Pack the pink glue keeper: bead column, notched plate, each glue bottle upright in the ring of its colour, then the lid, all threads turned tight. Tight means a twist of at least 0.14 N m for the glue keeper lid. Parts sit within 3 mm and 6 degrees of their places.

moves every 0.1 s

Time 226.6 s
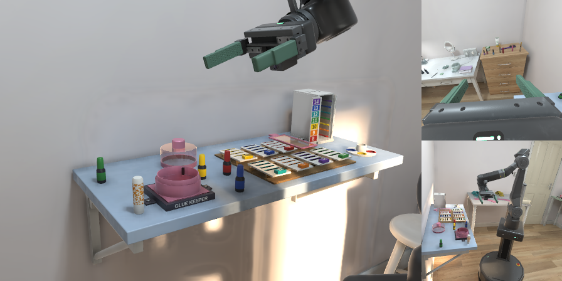C516 R505511396422531446444505583110e574434357

R500500499500500500460
R497505501501503499460
R492512504502507498460
R486520507502511497460
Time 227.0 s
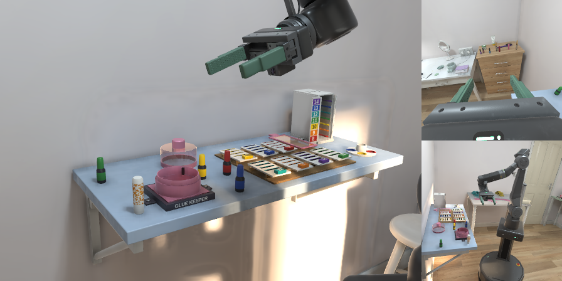C516 R503514397419533452450504586072e574434357

R482526510503515496466
R481530511503517495500
R481531511503517494500
R481531512503518494500
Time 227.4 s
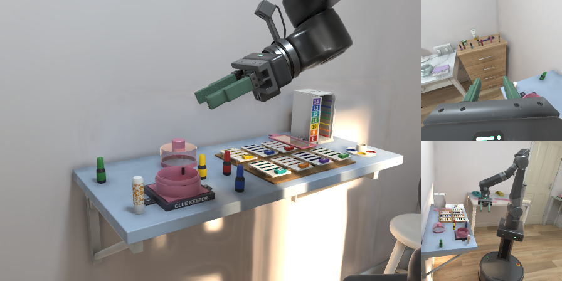C516 R494527402413541474473503596048e572434358

R481530512503518494500
R482531512502518494500
R482531512502518494500
R482530512502517494500
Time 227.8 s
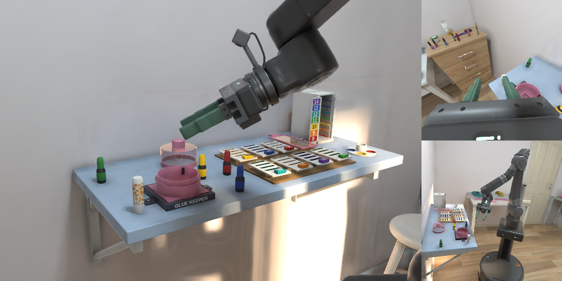C516 R486541408413549498499501600048e568435362

R483531512501517494500
R484529511500517494500
R486527510500515494500
R489521507500512495500
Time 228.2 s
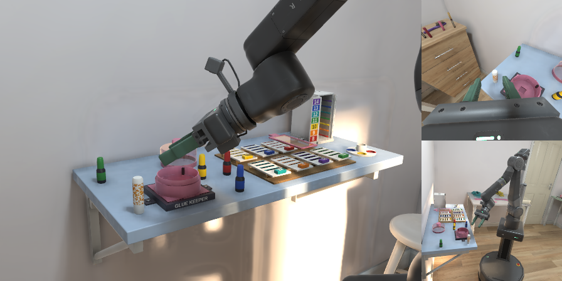C516 R479553413420557518522500598048e560437368

R492515505500509497500
R495508502500505499500
R499503501
R500500500500501500500
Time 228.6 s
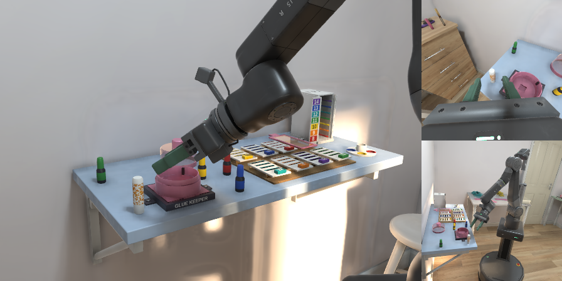C516 R478557414422558523528500596048e556438371

hold
hold
R496504500
R489511503
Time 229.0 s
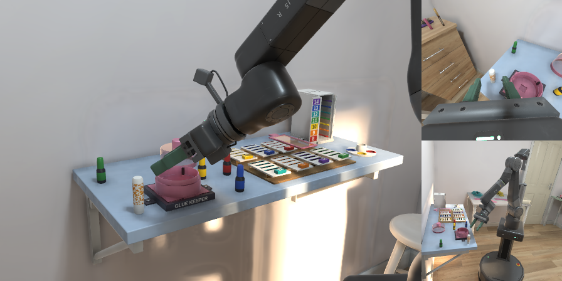C516 R477557414422558524529500596048e555439372

R483517505
R479519506
R479519506
R480517506
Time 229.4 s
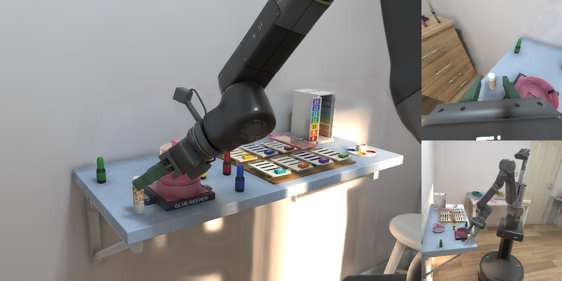C516 R468565417422558524529500596048e545444381

R484514504
R487511503
R492507502
hold
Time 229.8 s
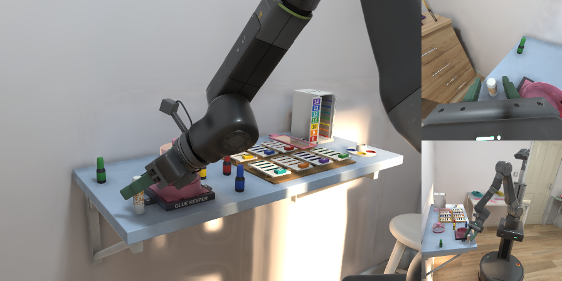C516 R462571419422558524529500596048e538449386

R500499499
hold
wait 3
R501499498
hold
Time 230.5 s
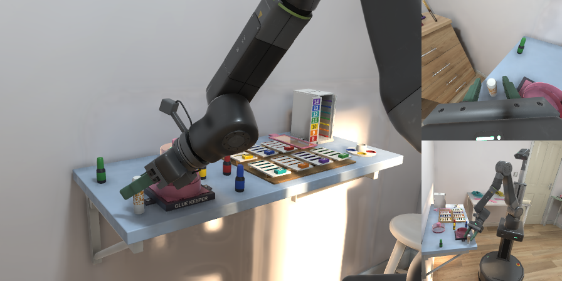C516 R462571418422558524529500596048e538449386

hold
R501499499500500500460
R501499499500500500460
R501499499500500500460
hold
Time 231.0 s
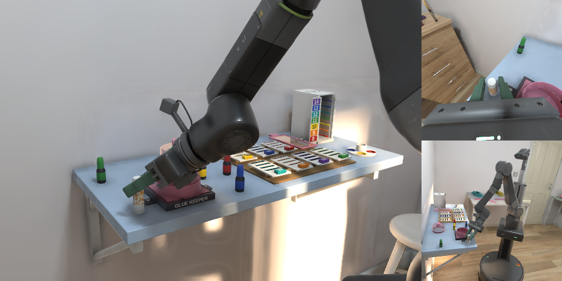C516 R462570418422558523529500596030e538449386

R500499499500500500470
hold
hold
R501492499
R501480499
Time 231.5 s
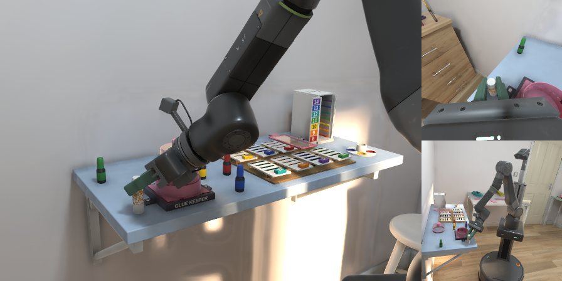C516 R462569418422558523529500596018e539448385

R503471501
R505468505
R513472514500501500500
R523478525
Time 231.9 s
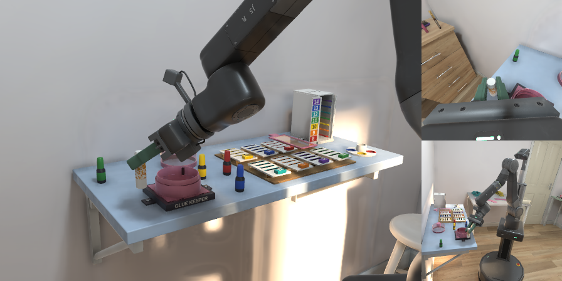C516 R464558420422558523529500596018e548442376

R529487532500502500500
R530496535
R526508529501502500500
R519520520
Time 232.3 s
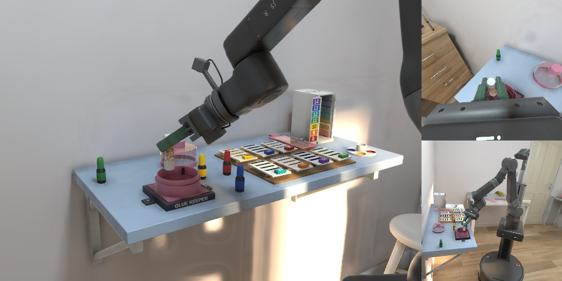C516 R477555435423558525531500595018e553441380

R510524511
R504521504
R501513500
R501505499
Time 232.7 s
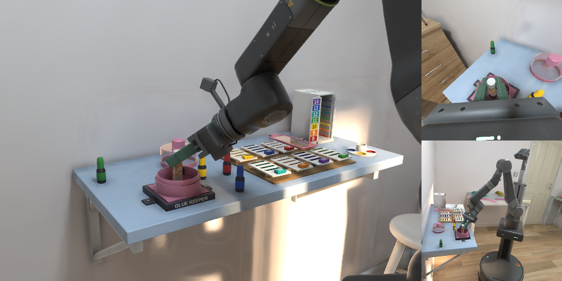C516 R479564439423558526532500595018e550445389

hold
hold
R500500499
R500504499
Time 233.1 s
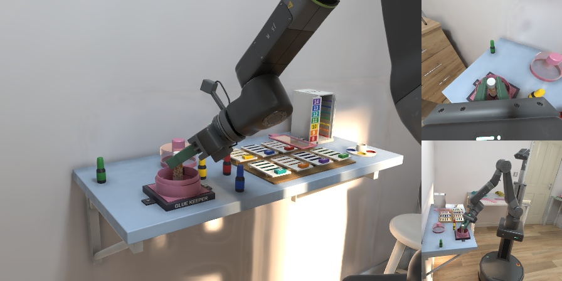C516 R479565439423558526532500595018e550446389

R500509499
R500510500
R500508499
R500504499
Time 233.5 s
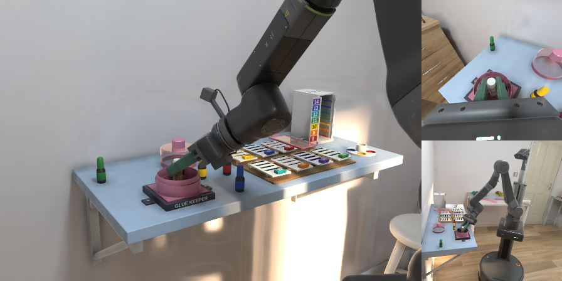C516 R479568439423558526532500595019e548448393

hold
hold
R500501499500500499517
hold
hold
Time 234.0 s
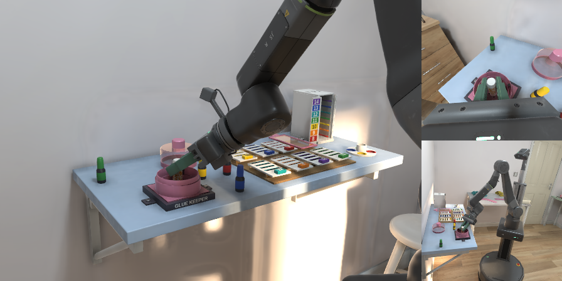C516 R479568439423558526532500595018e548448393

hold
hold
hold
R501493499
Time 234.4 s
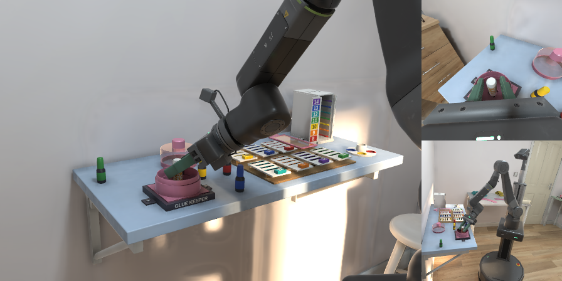C516 R479569439423558526532500595035e548448393

R501481499
R500475499
R500477499
R506484502500501500500
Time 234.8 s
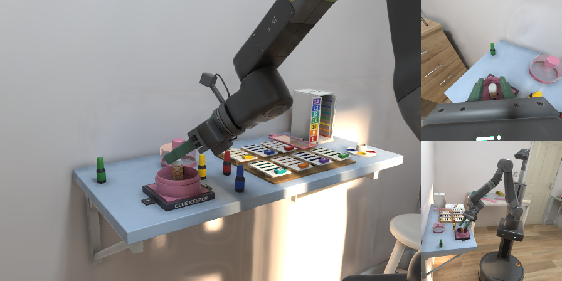C516 R479560439423558526532500595035e551444385

R516489506500503500500
R529495512500505500500
R540500518500506501500
R547503522500507501500
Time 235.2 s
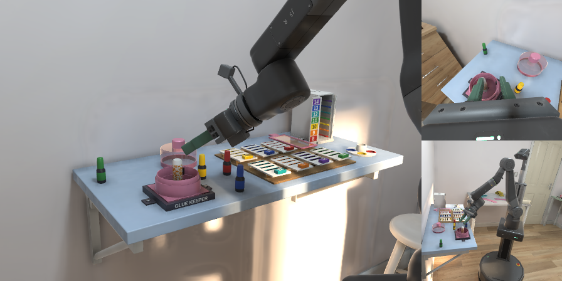C516 R488558443424558530536500593035e558442384

R549503523500508500500
R549503523500508500500
R550503523500508500500
R550504523500508500500
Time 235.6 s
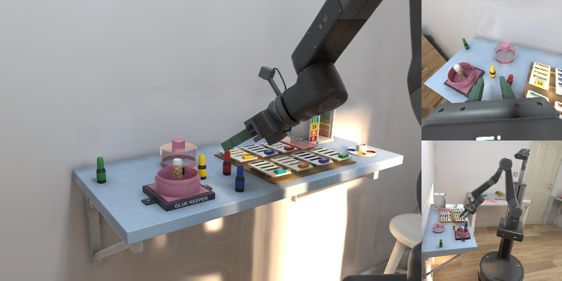C516 R509559454428558538547501588035e566442388

R549504523501508500500
R549503523501508500500
R549503523500508500500
R549503523500508500500
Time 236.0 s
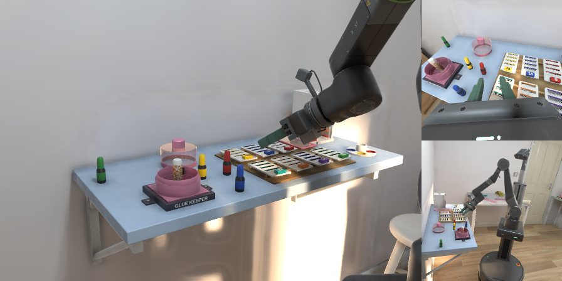C516 R533561466433557547558501582035e574444393

R549504523500508500500
R549503523501508499500
R549503522501508499500
R549503522501508500500
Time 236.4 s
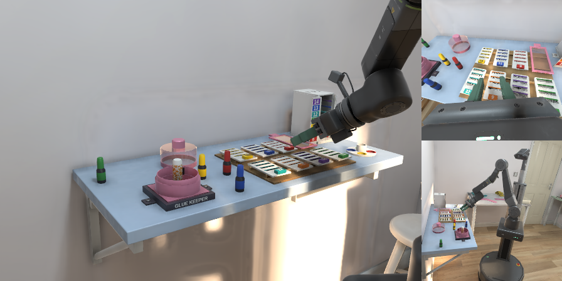C516 R555563476439557555567500574035e583446398

R549503523500508500500
R549503523500508500500
R549503523500508500500
R550504522501508500500
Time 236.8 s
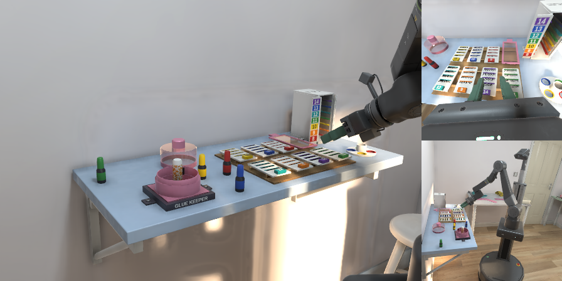C516 R574564486444557561574501567035e592450403

R549503522501508500500
R549503522500508499500
R549503523500508499500
R546503522501508500500
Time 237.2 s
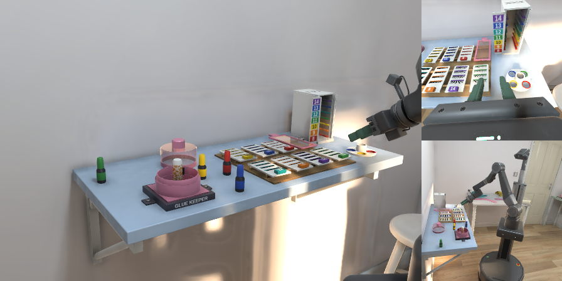C516 R596566496452557567581500558035e602455408

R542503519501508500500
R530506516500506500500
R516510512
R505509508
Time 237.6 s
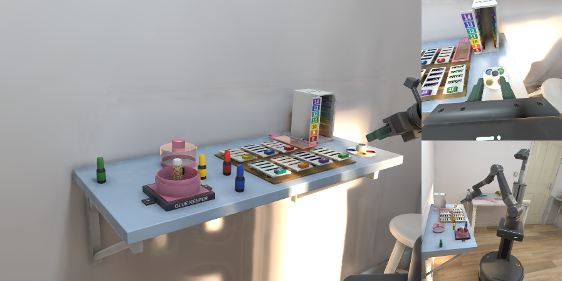C516 R612569505458556571586501551035e608461413

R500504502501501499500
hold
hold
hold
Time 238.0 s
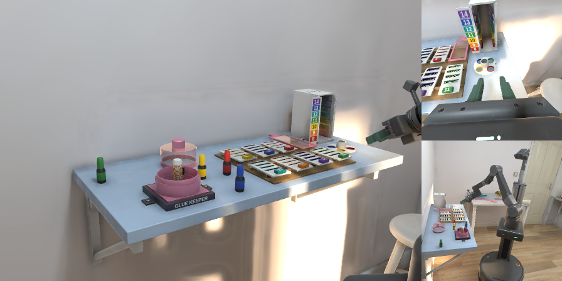C516 R612570506459556572587500550035e608462414

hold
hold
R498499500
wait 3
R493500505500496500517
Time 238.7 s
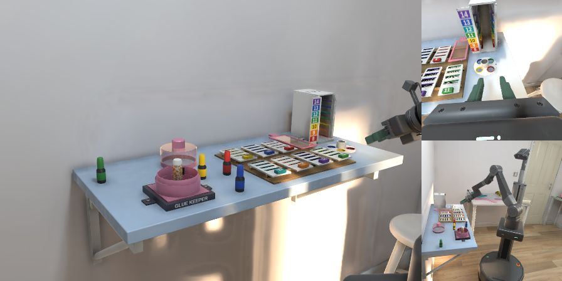C516 R612570506459556572587500550035e608462414

R487500511500492500500
R482502516499488500500
R480502519500487500500
R479505521500488500500
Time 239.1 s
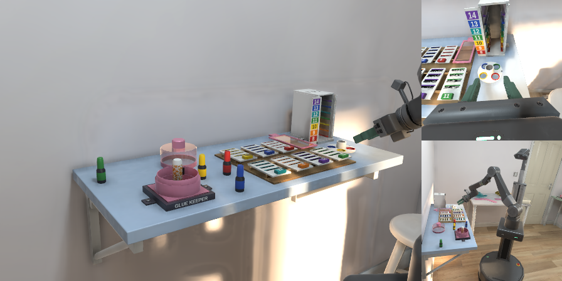C516 R605571513448556564578500563052e607466420

R479508521500491500500
R481511518
R484511514500498500500
R488509510
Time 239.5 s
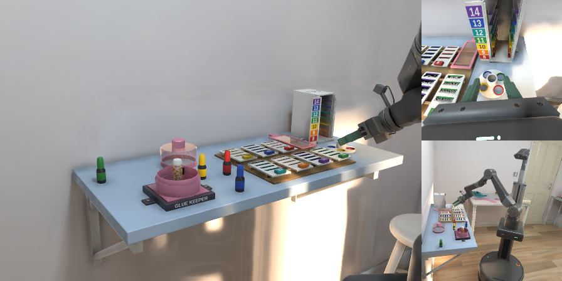C516 R597576521443557559572501569052e604473427

R491508508
R495504505
hold
hold
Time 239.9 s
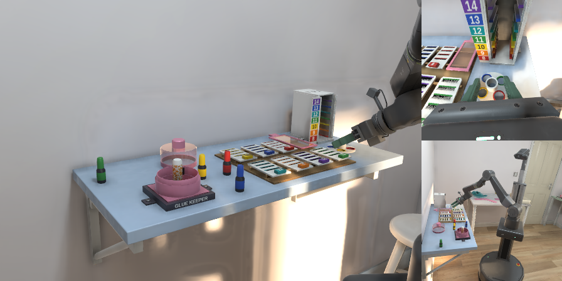C516 R595578524442557559572501570052e603475429

hold
R499499499501501500460
R499499499500500500460
R499499499500500500460
R499500499500500500460
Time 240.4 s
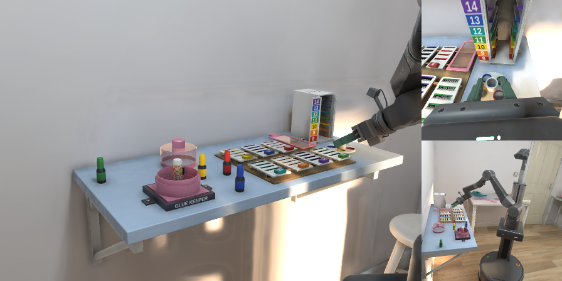C516 R595578524442556559572500569027e603475429

R499500498500500500473
hold
R499492499
R499478499
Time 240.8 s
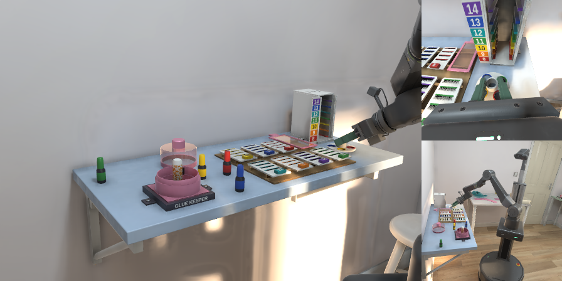C516 R595577524442556559572501569026e603475429

R496467497
R491464493500498500500
R481471486500496500500
R468483477500493500500
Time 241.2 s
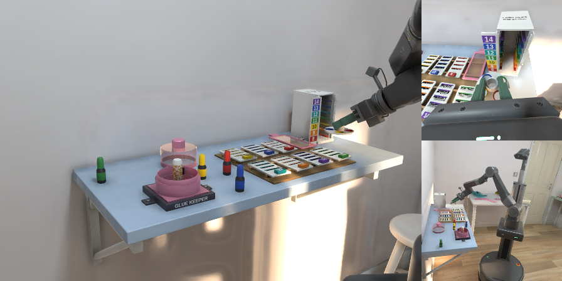C516 R591564521441556558570501571026e599466422

R458491469500491500500
R454494466500490500500
R453494465500489500500
R453495464500489500500
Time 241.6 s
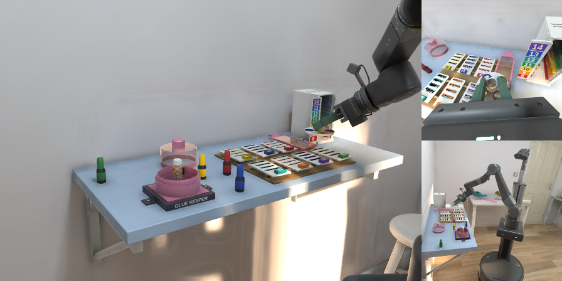C516 R570560505432556547558500582026e592459416

R453495464500489500500
R453495464500489500500
R453495465500489500500
R453494465500490500500
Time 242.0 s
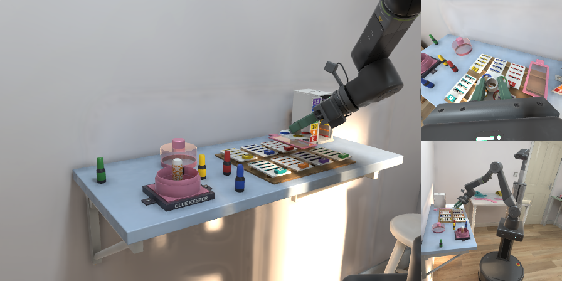C516 R550559489426557536544500590026e583453409

R453494464500490500500
R453495464500489500500
R453495464500489500500
R454495464499489500500
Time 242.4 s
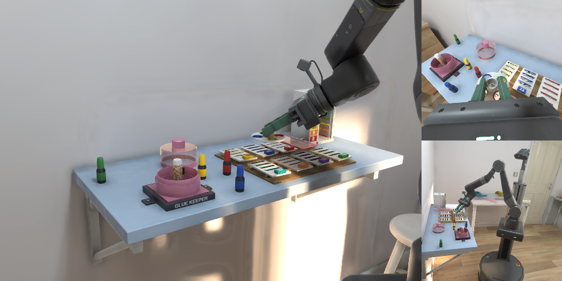C516 R530556474421557525530500595026e575448402

R454495464499490500500
R454495465500490501500
R454495464500489501500
R455494464500489500500
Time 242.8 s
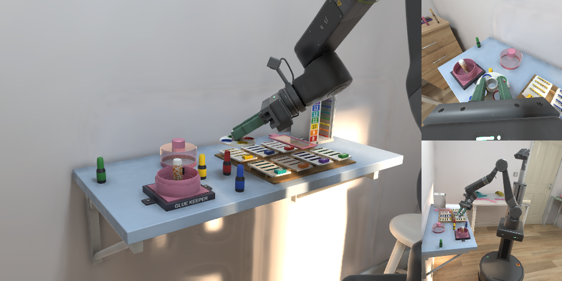C516 R510555458418557512515501599026e567446396

R455494464500490500500
R454495464500490500500
R457496466500490500500
R462497469500491500500
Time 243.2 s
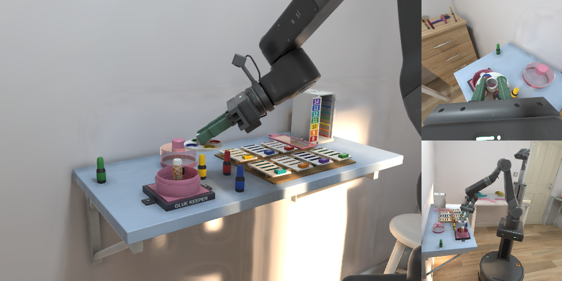C516 R493553445418557501502500600026e559444390

R471501476500493501500
R482507486500496501500
R492509494500498500500
R498505497
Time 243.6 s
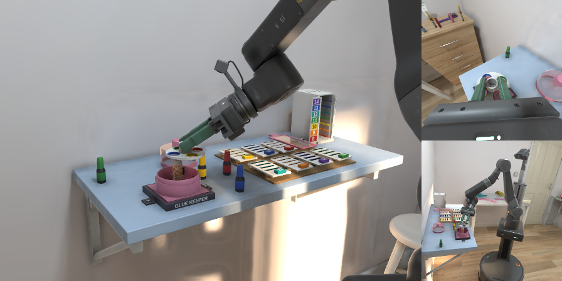C516 R485555438418557495495501600026e555445390

hold
hold
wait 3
R501499500
hold
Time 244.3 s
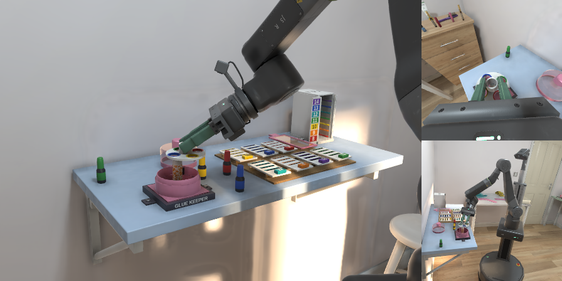C516 R485556438418557495494500600026e555445390

R501500499
hold
hold
R493501499
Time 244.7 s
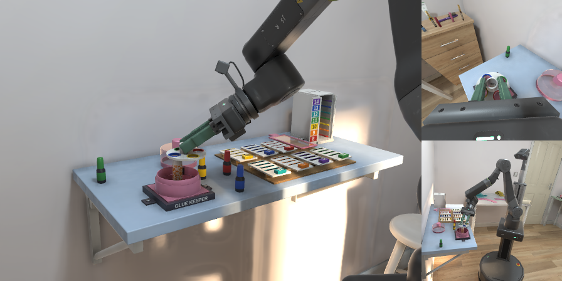C516 R485556438418557495494500600026e555445390

R487503499500500501500
R488506499
R494509499
R498512498
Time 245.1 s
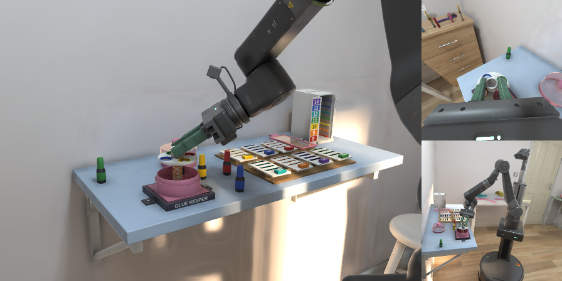C516 R480558438417556495495500600026e552447393

R500514498
R501514499
R501513499
R500508499
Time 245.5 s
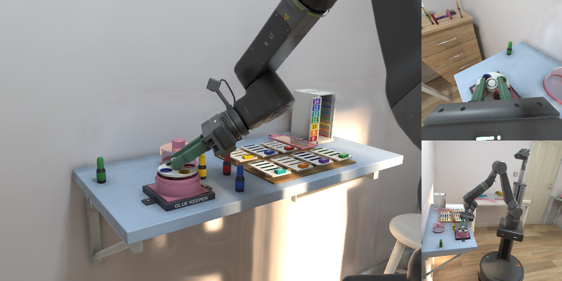C516 R480564437417556495494501600026e549450397

R500503499
hold
R501501498
R501501499
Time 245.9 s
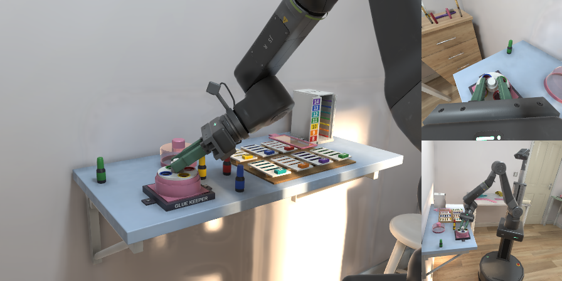C516 R480566437417556495494500600026e549450398

R501500500
R501500501499501500500
R500500501499502500500
R499501499500502500500
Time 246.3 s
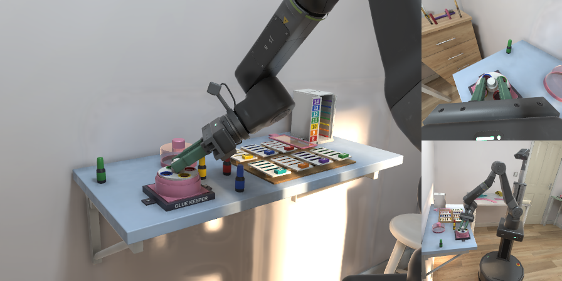C516 R481566438417556496496501600026e549450398

hold
hold
R500501497499497500500
R500502498499496500500
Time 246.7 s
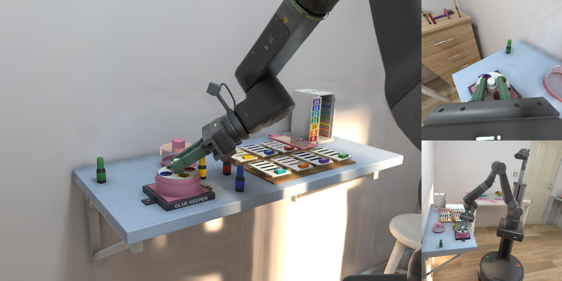C516 R480566438417556497496500600026e549450398

R500502499499496499500
hold
R500500499500500500500
R500500499501502501500
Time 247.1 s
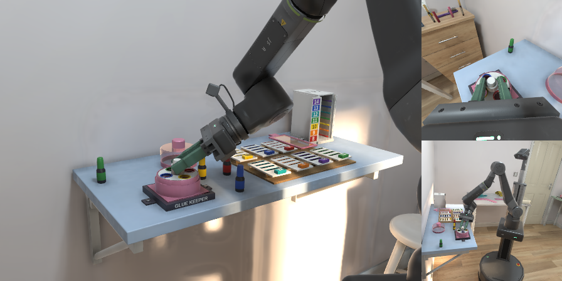C516 R480567437418556493492501600026e548451399

R500500499500502500500
R500500499500502500500
hold
hold
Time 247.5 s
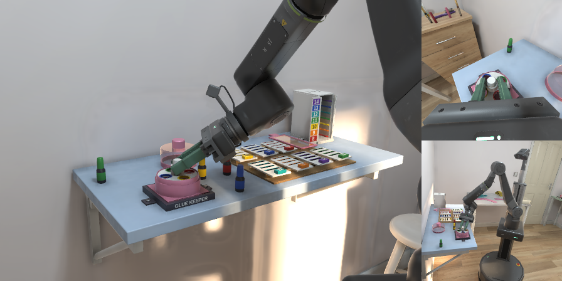C516 R480567437417556495495501600026e548451399

hold
R501502499
R501506499
R500507499
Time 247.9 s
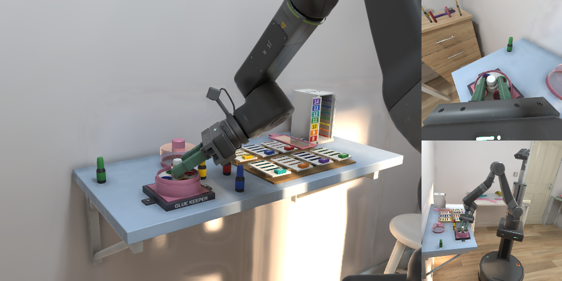C516 R480569437417556495495501600026e548452400

R500506499
hold
hold
R500501499500500500510
hold
